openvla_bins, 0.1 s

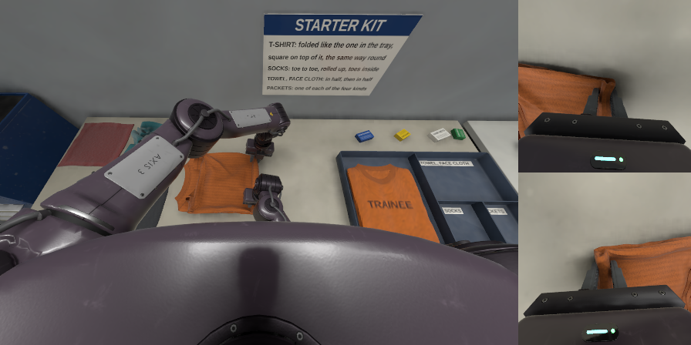R -22 131 698, -23 44 87, -97 -11 -21, 22. L -20 -59 794, -23 44 87, 97 11 21, 21. Base. Head 0 63. Camera 700, 0 -45 -89

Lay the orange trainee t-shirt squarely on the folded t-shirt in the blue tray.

127 129 129 129 126 130 28 127 129 128 128 127 129 29 128 128 128 128 128
